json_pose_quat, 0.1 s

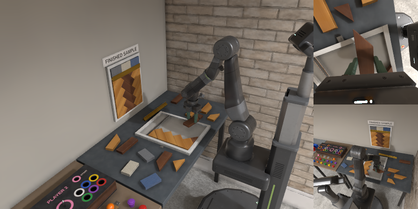R 397 -92 80, 0 -1 -100, -96 26 0, 49. Base. Camera -152 1126 946, 49 -72 -49, -84 -54 -5
{"arm": {"position": [0.397, -0.092, 0.080], "rotation": [0.005, 0.606, -0.795, 0.004], "gripper": 0.049}, "base": [0.000, 0.000, 0.000]}

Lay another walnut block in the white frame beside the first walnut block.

{"arm": {"position": [0.376, -0.040, 0.075], "rotation": [0.001, 0.476, -0.879, -0.001], "gripper": 0.044}}
